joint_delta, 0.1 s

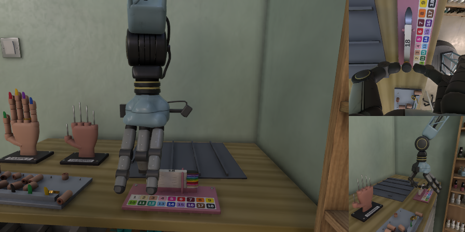R joints 91 46 42 126 -62 33 -166, 348 -424 72, -1 0 -100, -96 26 1, 29, tips 0 -27 158, 30 125 157, 0 25 160, -30 122 159. Torso joints 541. Base. Camera -134 -397 284, 97 -18 -18, -18 -98 0

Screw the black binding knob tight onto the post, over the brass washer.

R491494487500513491554491t500505500i500499501m500495500r500502498 B500500500
